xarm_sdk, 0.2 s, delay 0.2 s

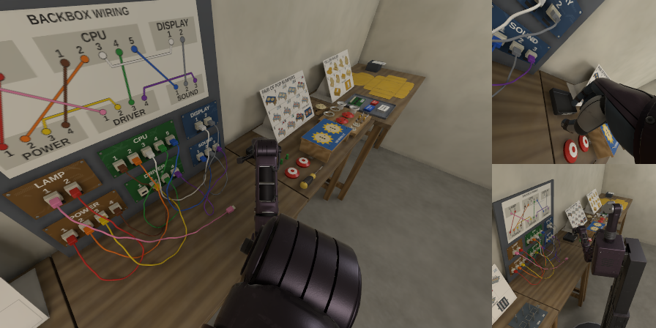R 294 -625 1047, 6 -30 -95, 52 -81 28, 17, tips 13 18 104, 12 61 105, 6 36 62, -8 34 56, -18 33 50. Base. Head -65 43. Camera 85 -78 1549, 31 -66 -68, -90 -43 0
arm.set_servo_cartesian([293.9, -625.2, 1047.2, 163.4, 6.1, 30.8])
arm.set_gripper_position(181)
arm.move_thumb(12.6, 18.5, 104.1)
arm.move_index(12.4, 60.5, 105.0)
arm.move_middle(5.6, 36.1, 61.9)
arm.move_ring(-8.3, 33.6, 55.5)
arm.move_little(-18.3, 33.3, 50.3)
base.move(0.0, 0.0, 0.0)
head.move(-64.8, 43.1)

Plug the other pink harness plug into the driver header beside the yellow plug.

arm.set_servo_cartesian([294.4, -625.1, 1033.6, 163.4, 6.1, 30.8])
arm.set_gripper_position(176)
arm.move_thumb(12.7, 18.4, 104.1)
arm.move_index(12.3, 61.1, 104.8)
arm.move_middle(5.6, 36.4, 61.5)
arm.move_little(-18.1, 33.3, 50.3)
base.move(-0.1, 0.0, 0.0)
